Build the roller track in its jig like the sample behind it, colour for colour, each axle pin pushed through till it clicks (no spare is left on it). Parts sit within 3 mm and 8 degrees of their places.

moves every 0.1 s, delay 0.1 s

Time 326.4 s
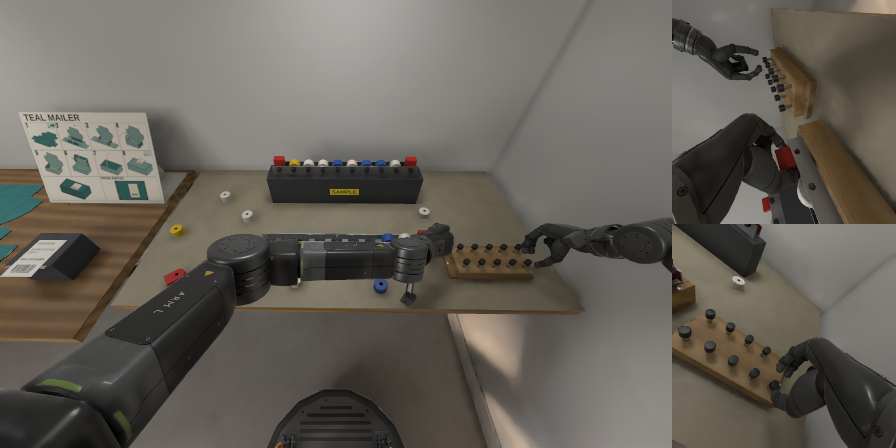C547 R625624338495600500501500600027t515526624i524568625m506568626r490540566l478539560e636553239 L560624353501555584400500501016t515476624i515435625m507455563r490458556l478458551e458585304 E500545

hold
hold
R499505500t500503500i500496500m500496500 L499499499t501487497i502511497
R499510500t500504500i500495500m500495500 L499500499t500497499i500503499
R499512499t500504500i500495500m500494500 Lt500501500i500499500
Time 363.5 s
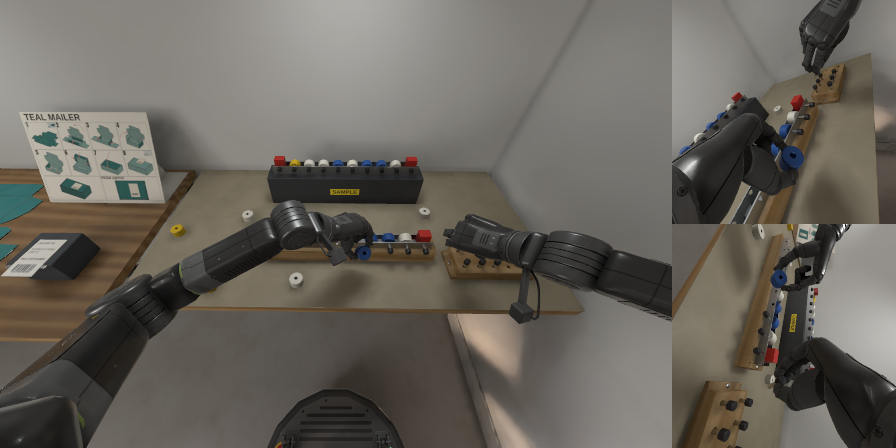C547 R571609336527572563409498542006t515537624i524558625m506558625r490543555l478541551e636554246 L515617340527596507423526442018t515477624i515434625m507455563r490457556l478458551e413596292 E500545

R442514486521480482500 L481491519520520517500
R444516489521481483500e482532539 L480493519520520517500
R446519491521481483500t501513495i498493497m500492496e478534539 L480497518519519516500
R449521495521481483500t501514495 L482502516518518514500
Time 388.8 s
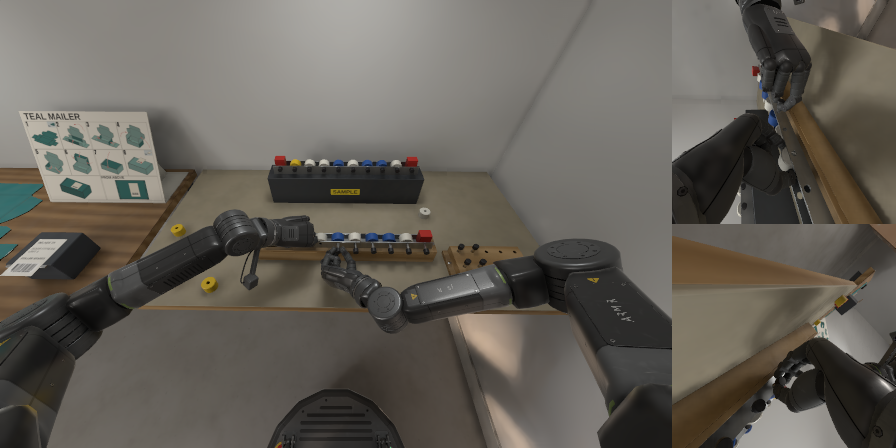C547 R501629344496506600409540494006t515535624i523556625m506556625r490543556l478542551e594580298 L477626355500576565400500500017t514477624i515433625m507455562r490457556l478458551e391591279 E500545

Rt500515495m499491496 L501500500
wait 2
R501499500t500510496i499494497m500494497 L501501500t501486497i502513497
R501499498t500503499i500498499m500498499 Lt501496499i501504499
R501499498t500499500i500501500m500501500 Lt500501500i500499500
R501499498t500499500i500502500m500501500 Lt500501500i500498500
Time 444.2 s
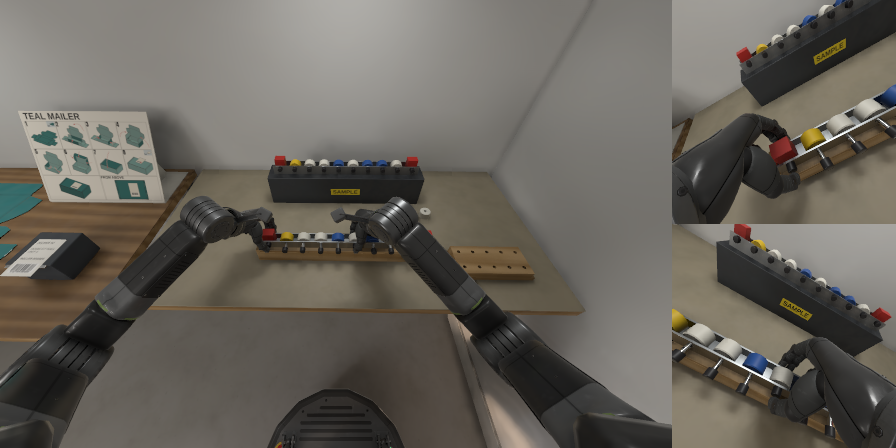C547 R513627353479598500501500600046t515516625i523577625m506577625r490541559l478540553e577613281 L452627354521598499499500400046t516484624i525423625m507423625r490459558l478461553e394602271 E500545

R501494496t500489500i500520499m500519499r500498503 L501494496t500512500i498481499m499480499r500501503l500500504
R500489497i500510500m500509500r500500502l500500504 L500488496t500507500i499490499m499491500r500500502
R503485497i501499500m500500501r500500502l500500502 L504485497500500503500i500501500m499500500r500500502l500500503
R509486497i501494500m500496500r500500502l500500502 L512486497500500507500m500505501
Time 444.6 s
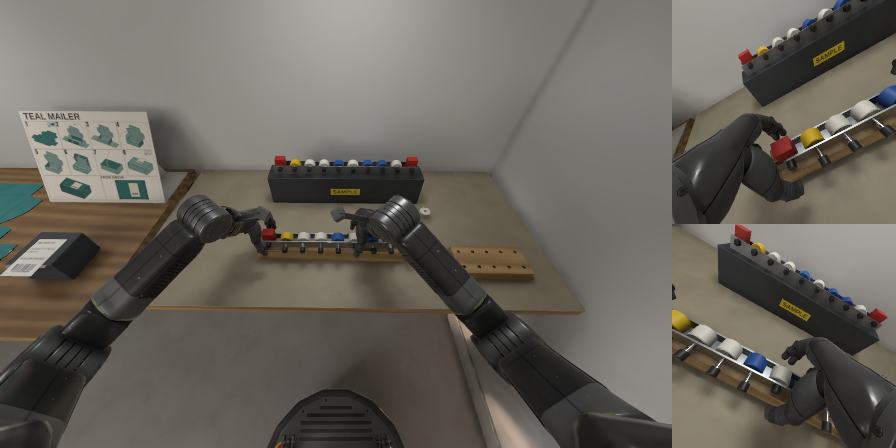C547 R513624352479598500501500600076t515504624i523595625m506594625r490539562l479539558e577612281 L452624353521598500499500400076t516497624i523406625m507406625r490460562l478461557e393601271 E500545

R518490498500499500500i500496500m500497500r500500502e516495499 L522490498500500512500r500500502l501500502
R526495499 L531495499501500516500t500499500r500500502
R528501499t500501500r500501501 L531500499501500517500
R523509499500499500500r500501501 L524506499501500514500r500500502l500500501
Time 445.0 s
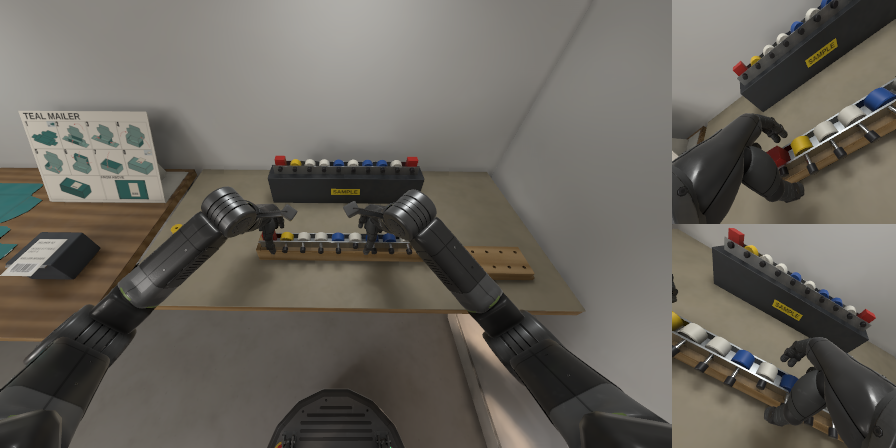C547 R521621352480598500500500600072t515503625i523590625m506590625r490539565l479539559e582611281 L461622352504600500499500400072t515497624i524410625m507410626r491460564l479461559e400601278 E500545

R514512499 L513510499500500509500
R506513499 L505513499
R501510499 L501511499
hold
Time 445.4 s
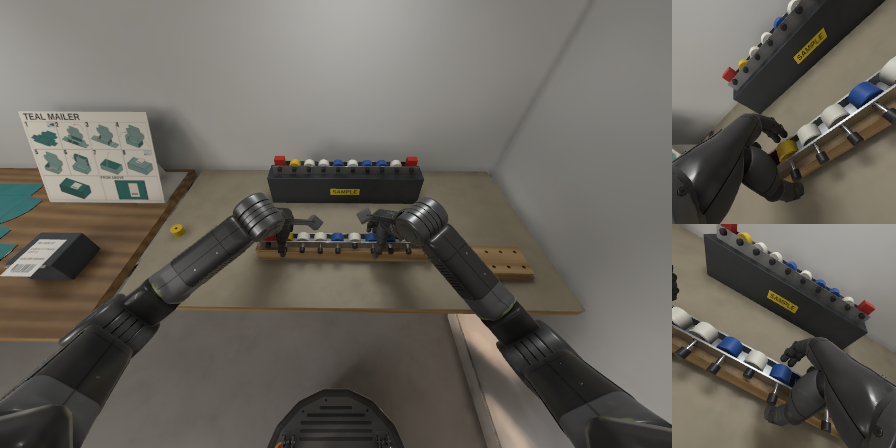C547 R525626352479598500499500600071t515504624i523590625m506590625r491540565l479539559e587611277 L465626352493600500499500400071t516496624i524410625m507410626r491460566l479461560e407602283 E500545

L500501499
hold
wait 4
R499498499
hold
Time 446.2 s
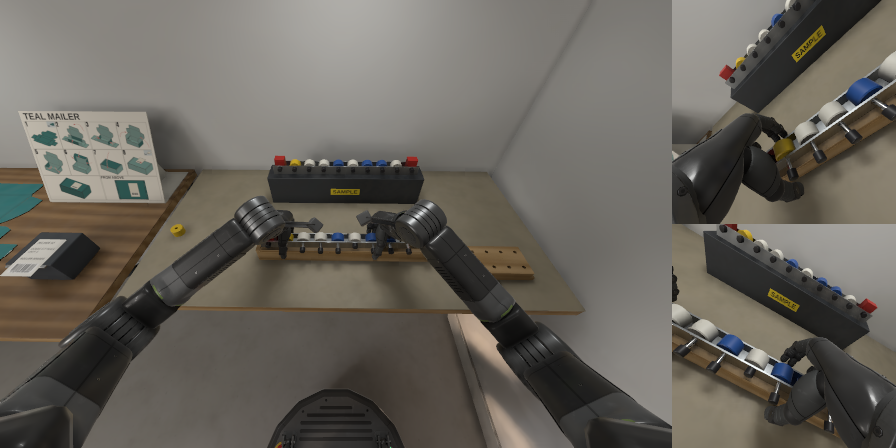C547 R525627352480598500499500600071t515504624i523590625m506590625r491540565l479539559e587612276 L465627352493600500499500400071t516496624i524410625m507410626r491460566l479461560e407602283 E500545

R499499499
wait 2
R500499498t500502500i500496500m500497500 Lt499497500i500503500m500503500
Rt500504500i500494500m500495500 L500498498t499495500i500505500m500505500
Rt500504500i500494500m500495500 Lt500495500i500505500m500505500
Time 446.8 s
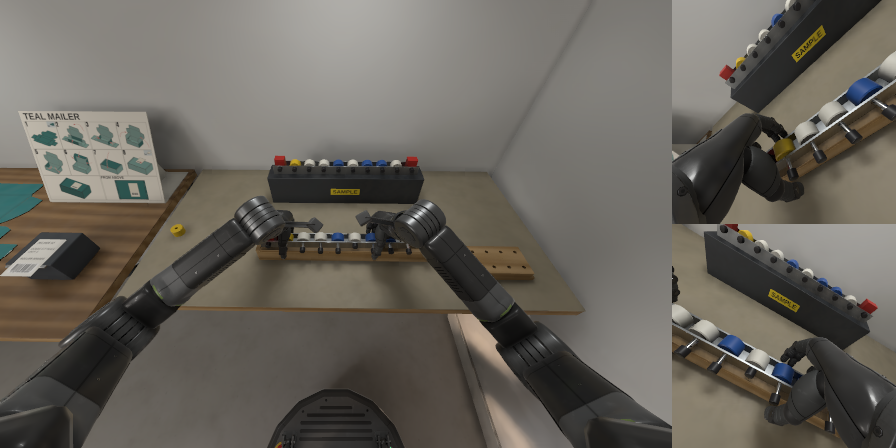C547 R525627352479598500499500600070t515504624i523589625m506589625r491540565l479539559e587612276 L465627352493600500499500400070t515496624i524411625m507411626r491460566l479461560e407602283 E500545

Rt500504500i500494500m500495500 L500499499t500495500i500505500m500505500
R501499500t500504500i500495500m500495500 L499499501t500496500i500505500m500505500
R500499501t500504500i500500501m500495500 L500499502t500496500i500505500m500505500
R500499502500501501500t500504500i500498500m500498500 L500498503t500495500i500502500m500502499
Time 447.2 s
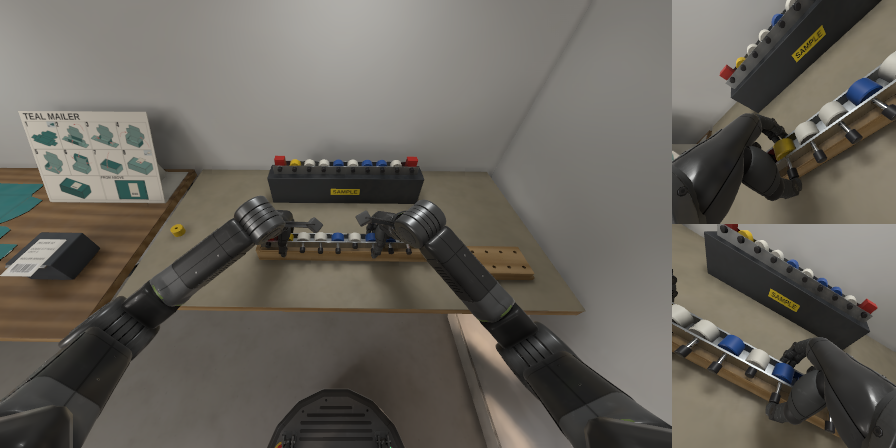C547 R525627352479598500499500600059t515509624i524583625m506583625r491540565l479539559e587612276 L465627352493600500499500400059t515491624i524417625m507417626r491460566l479461560e407602283 E500545

R500499503t501522497i499489499m500492498r500500499l500500499 L500498503t501476497i499509499m499509498r500500498l500500498
R500499504500501500500t503542490i499479496m500483495r500500497l501500497 L500498504t503457489i498518497m499517495r500500497
R500499506t505555480i498474494m499476492 L500499506t506444480i498524495m499523493l501500497
R500498506t505553481r500500497l501501497 L500498506i498523495m499522493r500500497
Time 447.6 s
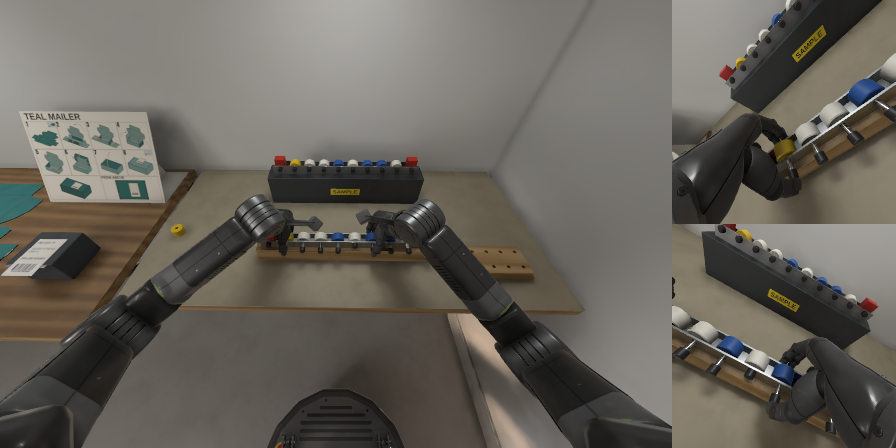C547 R525627353479598500500500600053t515511624i523579625m506579625r491540564l479539558e586612277 L465627353493600500499500400053t515489624i523421625m506421625r491460564l479461558e407602284 E500545

Rt505545479i497469491m499472490r500500497l500500498 L500498504t506453479i498529492m499528490r499500497l501499497
Rl500500498 L500498503501500500500t505453478
R501498502t505546478i498471491r499500497l500500498 Lt506452477r500500497l500500498
Rt505548477i498473492m499476491l500501498 Lt506450476i497525492m500523491l500500498
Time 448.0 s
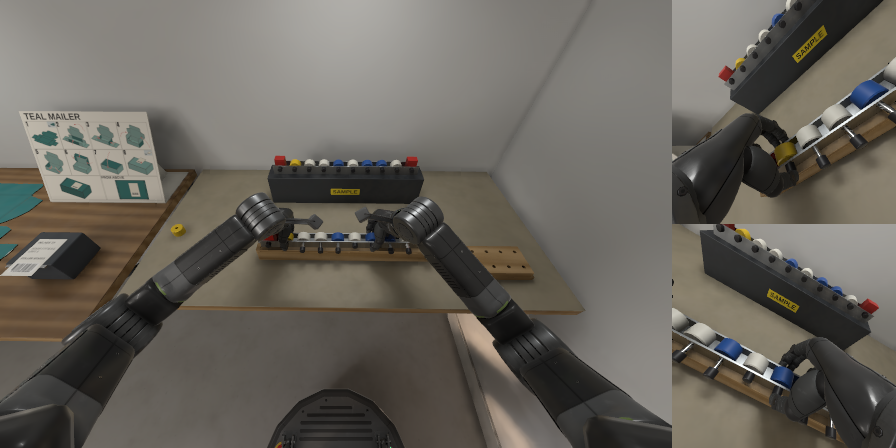C547 R525627354479598500500500600037t516521624i523573625m506573624r491540560l479539555e586612278 L465627355493600500499500400037t515480624i524428625m505427624r490460561l479460555e408602284 E500545

Ri497474492r500501498l500501498 Lt506449475i497524492r500499497l500500498
hold
Ll500499498
Ri498474491r500501499l500501499
R501499500t502527492i499486497m501488496 L500498500t502472492i499513497m500512496l500500499
R501499499t500499500i499500500m500499500r500499500l500500501 L500498499t501500500i500501500m500501500l500501501e497497501
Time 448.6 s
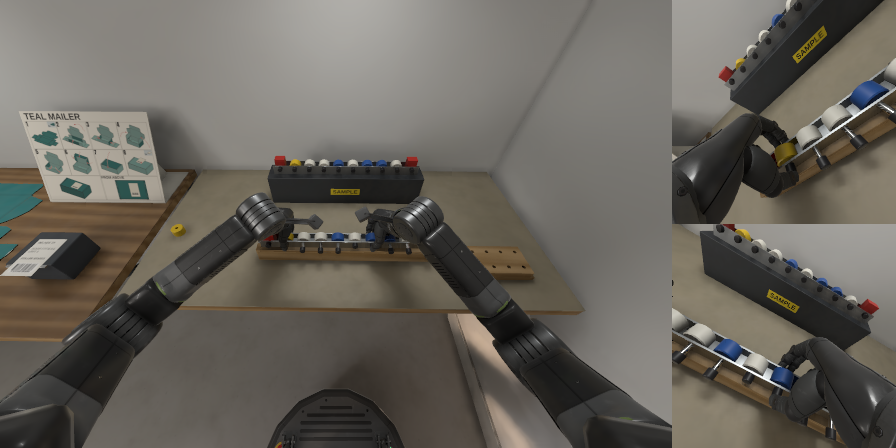C547 R525627354479598500500500600037t515520624i523572625m505572625r491541558l478541552e586611278 L465627355493600500499500400037t515480624i523428625m506428625r490459557l478459552e408602284 E500545

R500499498i499501500m500501500r500499501l500499501 L500499498t500501500i500499500m500499500
R500499497t500499500i500502500m499502500 Lt500501500i500498500m500499500
R500499496t500499500i500502500m500502500 L500499497t500501500i500498500m500498500
R500499496t500499500i500502500m500502500 L500499496t500501500i499498500m500498500
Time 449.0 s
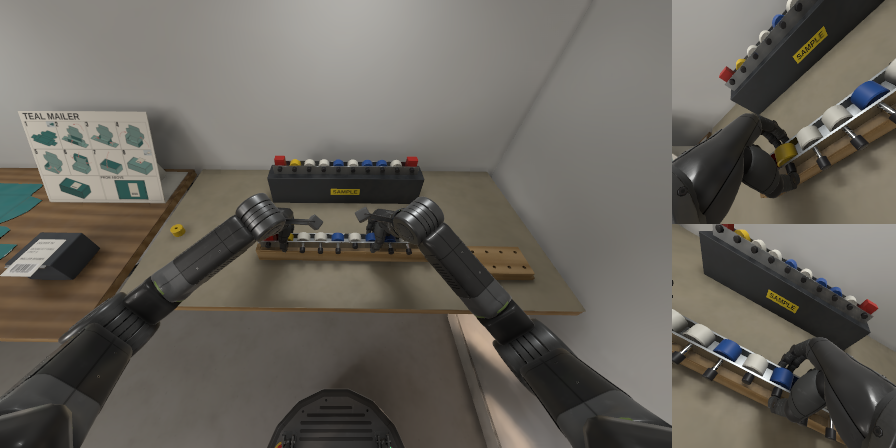C547 R525627354479598500501500600042t515517624i523574626m505574625r491540558l478540553e586612277 L465627354493600500499500400042t515483625i523426625m506426625r490459557l478460552e407601284 E500545

R500498495t500493500i500508500m500508500r500500502l500500502 L500498495t500508499i500491500m500491500r500501502l500500502
R500498495t500489500i500514500m501515500l500500503 L500498495t500511500i500484500m500484500r500502503l501501504
R500494495t500488500i500519499m501518499r499501504l500500503 L500494495t500512500i500480499m500481499r500501506l501500502
R500488496t500493500i500508500m501508500r500500504l500500503 L500489496t500507500i500491500m500492500l501500502
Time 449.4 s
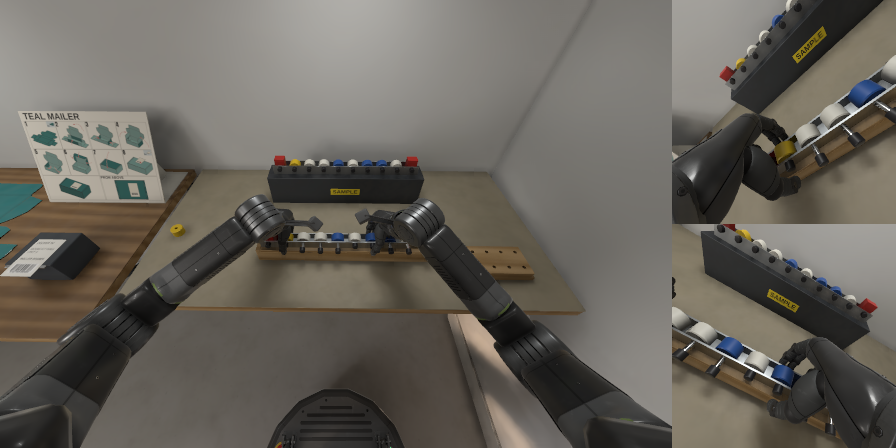C547 R525627352479598500501500600058t515511624i523584626m505584625r491540560l478540554e586612276 L465627353493600500499500400059t515490624i523415625m506416625r490460559l478461554e406601283 E500545

R503485497i500499500m500499500r500499503 L503485497500500497500t500502500i500501500m500501500l500500502
R509486498r500499503 L508486498500500493500i500506501m500505501r500500502
R517490498r500500503l501499502 L516490499500500488500i500504500r500500502l500500502
R525494499l501499502 L523495499500500484500
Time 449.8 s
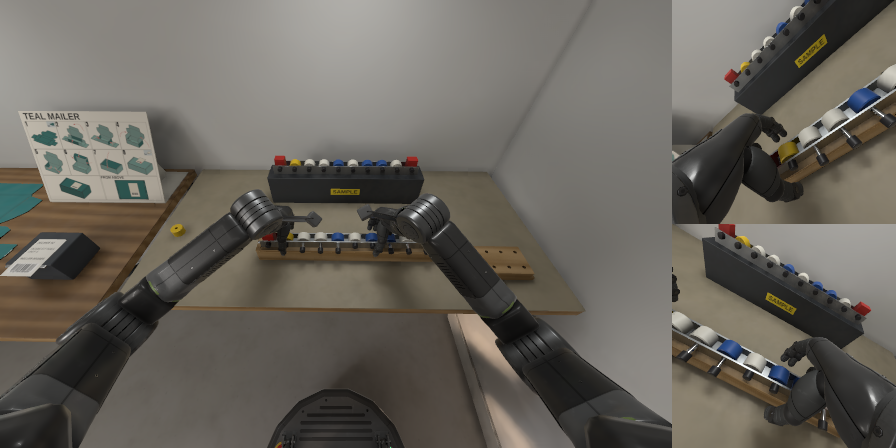C547 R526622351479598500501500600072t515504624i523590626m506590625r490540564l478540557e587611277 L466622352497600500499500400072t514496624i523409625m506409625r490460564l478461557e407601284 E500545

R526501499 L523500499500500484500l501500502
R522508499 L518506499500500487500
R514512499 L510511499500500491500l500500501
R506513499 L504514499
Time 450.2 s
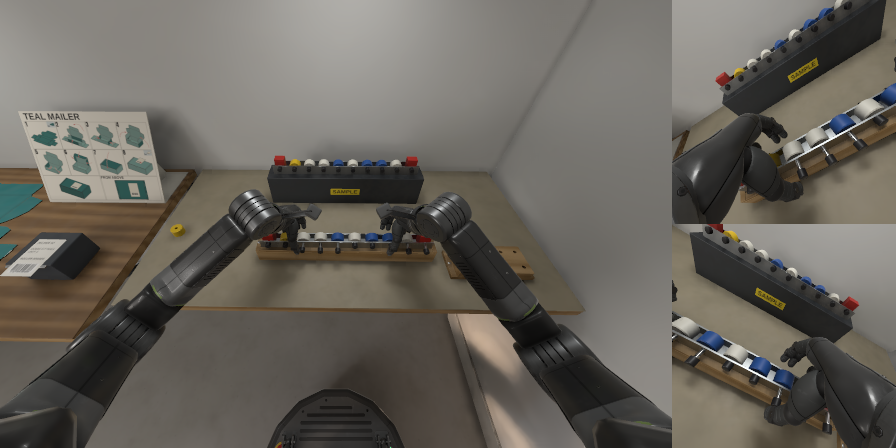C547 R535622351479598500501500600071t515504624i523590626m506590625r490540566l479539559e593610274 L475622352517599500499500400070t514496624i523410625m506411626r490460566l479461559e409605282 E500545

R501510499 L501511499
R500505499 L499505499500500500500
R500501499
hold
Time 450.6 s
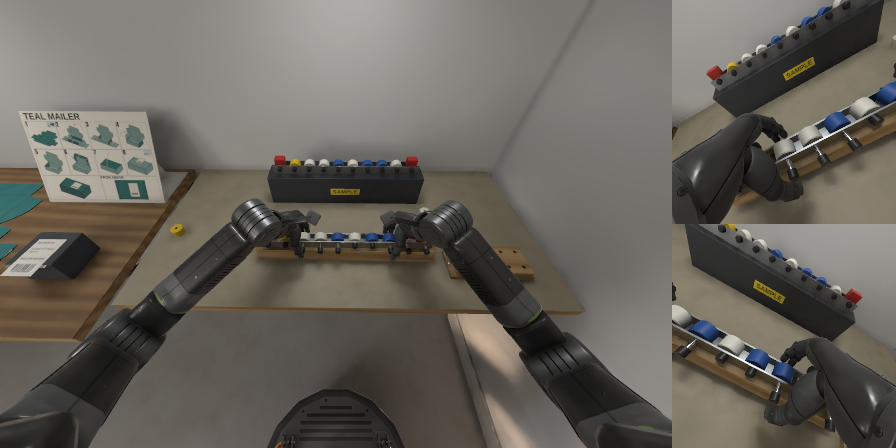C547 R537627351479598500501500600071t515504624i523590626m506590625r490540566l479539559e594611271 L476627352521598500499500400070t514496624i523410625m506411626r490460566l478461560e409607279 E500545

L500499499
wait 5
Rt500505500i500496500m500495500 Lt501495500i500505500m500505500
R500499498501501500500 L500499498
Rt500505500i500496500m500495500 Li500505500m500505500
R499499499t500505500i500496500m500495500 Lt500496500i500505500m500505500
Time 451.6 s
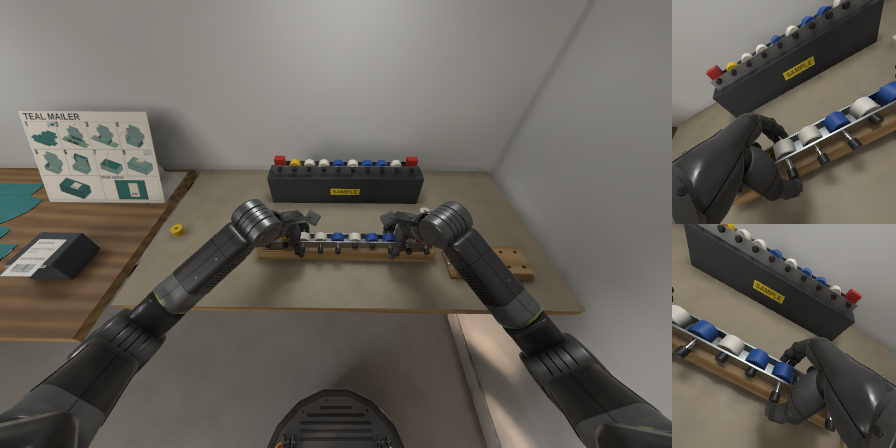C547 R537627351479598501501500600063t515508624i523586626m506585625r490540566l479539559e594611271 L476627352521598500499500400062t515492624i523415625m506415626r490460566l478461560e409607279 E500545

R499498502i500496500m500499500 L499499500t500496500i500505500m500505500
R499498503t500504500i500496500m500501500 L499499502t500496500i501500500m500500499
R500498503t500499500i500495500 L499499503t500495500i500502500m500502499
R500498504i500495500 L500499504t501477497i499510499m500510498r500499498l501500498
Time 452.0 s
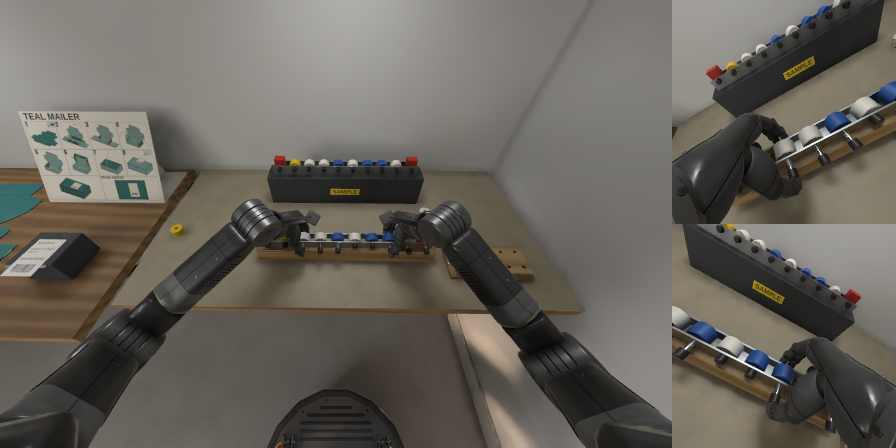C547 R537627352479598501501500600059t515509624i523582626m506585625r490540566l479539559e594611272 L476627352521598500499500400058t515490624i524417625m506417625r490460566l478461560e409607279 E500545

R500499505t500502500i501500500m500499500 L500499505t503459489i498520497m500520495r500500497l501500497
R500499505t501518499i500496499m500493499r500500499l500500499 L500499506t505445480i498525495m500525492r500500497
R500499504t502537494i499486498m500484497r500500497l500500497 Li498524494r500500497l501500497
Rt505555484i498477495m500477494 L499498503t505454479i498529491m499528490r500500497
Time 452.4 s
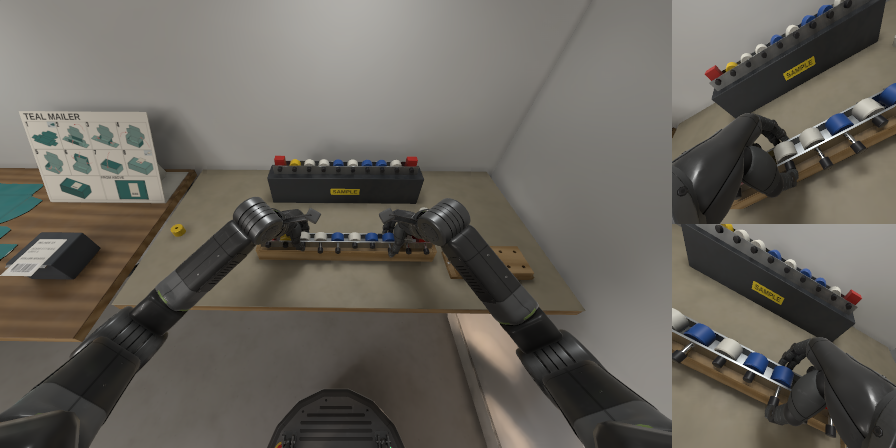C547 R537627353479598500501500600057t515506624i524577625m506580625r490540566l479539559e593611273 L476627354521598500499500400038t516478623i523425625m506425624r490460562l479461557e409607280 E500545

R500499504t505556480i498477494m500481494r500500497l501501497 Lr500500497l500500498
Rt505547479i497469490m499474490r500500497l501501498 Lt505453478m499526490r500500497l500500498
R500498502t506547478m499474490r500500497l501501498 L500498501t505451476i496525492l500500498
Rr500500497l500500498
